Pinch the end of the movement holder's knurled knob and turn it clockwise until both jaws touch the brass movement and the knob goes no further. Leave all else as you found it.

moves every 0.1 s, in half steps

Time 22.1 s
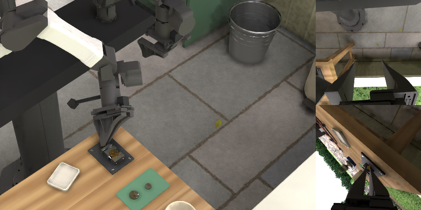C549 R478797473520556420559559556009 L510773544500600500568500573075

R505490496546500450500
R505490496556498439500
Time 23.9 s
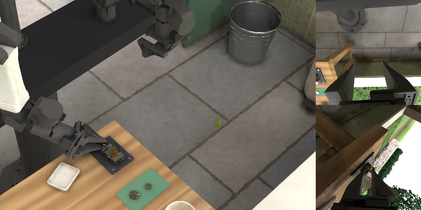C549 R478793473591540485542422547020 L510773544500600500568500573075

R509500496439504562500
R506500494436504563500
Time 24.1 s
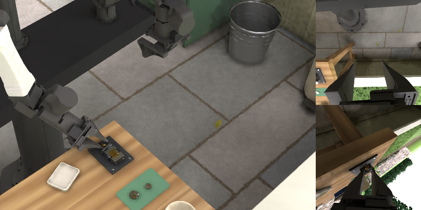C549 R479794473580555476557443560020 L510773544500600500568500573075

R500504496437504566500
R494510494436504568500
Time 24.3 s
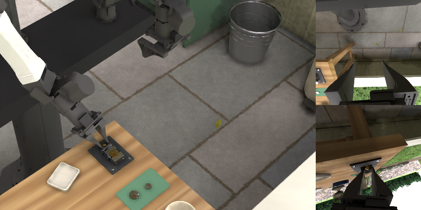C549 R479795473566565462567471568020 L510773544500600500568500573075

R497508496437502566500
R497508501437502566495
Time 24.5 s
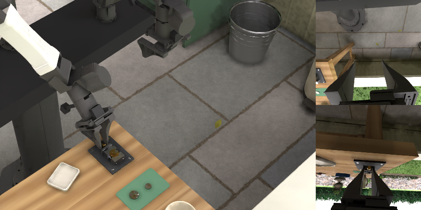C549 R479796472550569448571501570020 L510773544500600500568500573075

R498506504438502564500
R499506502439502562500
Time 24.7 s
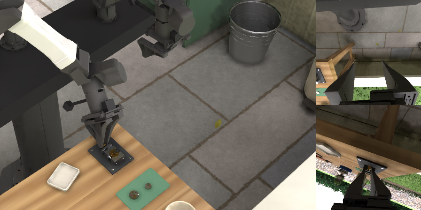C549 R478796473535566433569530566015 L510773544500600500568500573075

R497504501452500551500
R496504498464500537500
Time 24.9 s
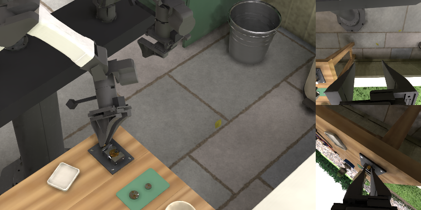C549 R478796473525560424563549560015 L510773544500600500568500573075

R496506500480500521500
hold
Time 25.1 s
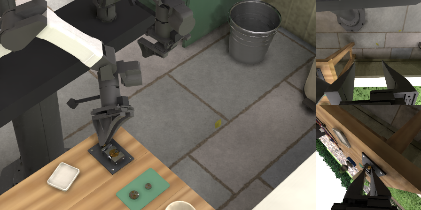C549 R478797473519555418557562554015 L510773544500600500568500573075

hold
R501504498
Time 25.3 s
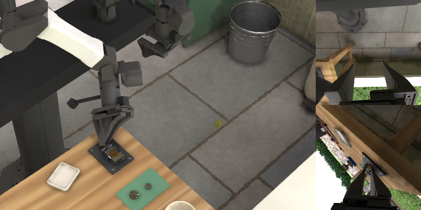C549 R478796473518554418556562554015 L510773544500600500568500573075

hold
R500506500497500501495
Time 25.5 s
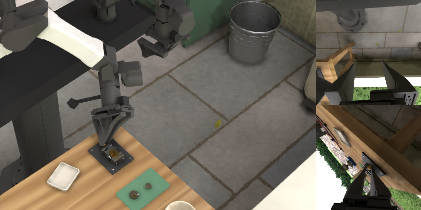C549 R478796473518554418556562554015 L510773544500600500568500573075

hold
R497504494496500503497
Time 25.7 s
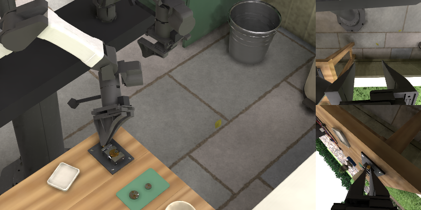C549 R478797473519555419557561555010 L510773544500600500568500573075

hold
R496504498497500501500
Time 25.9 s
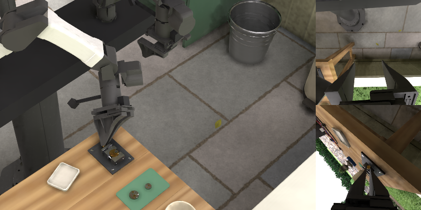C549 R478797473519555419557561555009 L510773544500600500568500573075

R498500495508500489500
R501494489524500472500
